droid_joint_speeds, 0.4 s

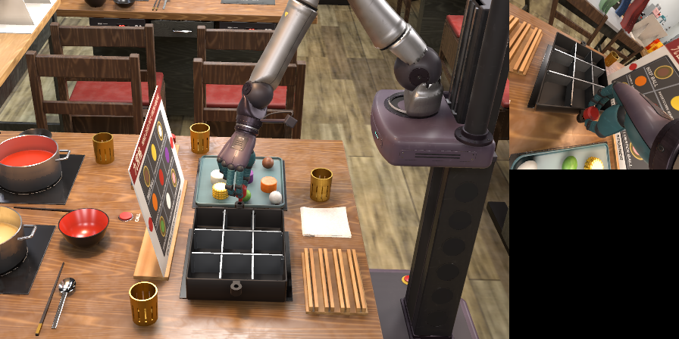R joints 7 44 22 109 -116 -18 61, 492 183 111, 1 0 -100, 41 91 0, 23, tips 15 28 124, 23 66 125, 6 65 125, -10 43 56, -22 42 51. Torso joints 699. Base. Camera 473 1589 1060, -1 -84 -54, -100 -1 3

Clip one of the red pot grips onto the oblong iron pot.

[0.11, 0.09, 0.11, 0.00, 0.08, 0.07, -0.17, 0.92, 0.000, 0.000, 0.000, 0.000, 0.000, 0.000, 0.000, 0.000, 0.000, 0.000, 0.000, 0.000, 0.000, 0.000, 0.000, -0.001, 0.000, 0.000, 0.000]
